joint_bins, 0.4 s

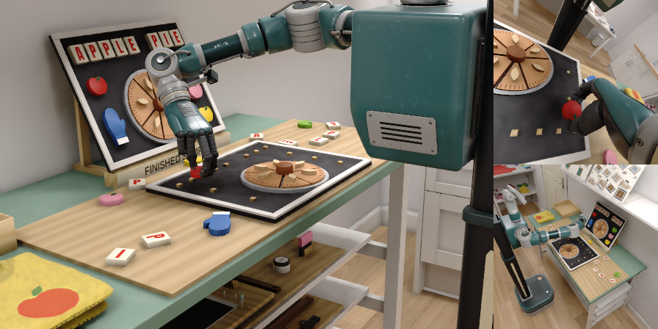R joints 92 18 -109 64 -44 92 63, 518 -25 63, -5 1 -100, -92 39 5, 40, tips 15 17 124, 24 72 125, 6 73 125, -10 42 56, -22 41 52. Torso joints 631. Base. Camera -315 965 480, 56 -77 -30, -81 -58 -2

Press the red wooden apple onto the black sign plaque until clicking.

135 168 125 191 132 52 213 68 128 128 128 128 128 128 128 128 128 128 128 128 128 128 128 128 128 128 128
